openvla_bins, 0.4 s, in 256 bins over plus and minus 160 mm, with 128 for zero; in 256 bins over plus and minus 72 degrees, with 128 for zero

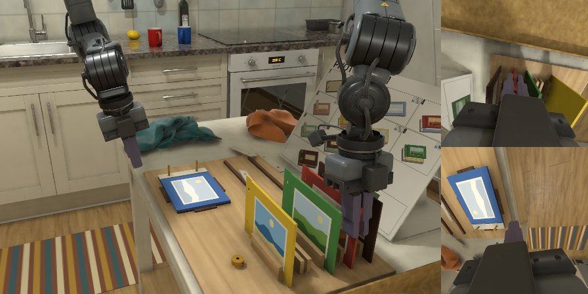R -186 30 880, 19 87 45, -91 33 -25, 0. L 219 129 646, 4 96 27, -93 14 -35, 9. Base. Camera 1283, 1 -92 -40

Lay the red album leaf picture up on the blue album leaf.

128 128 128 128 128 128 0 126 108 125 128 128 128 0 128 128 128
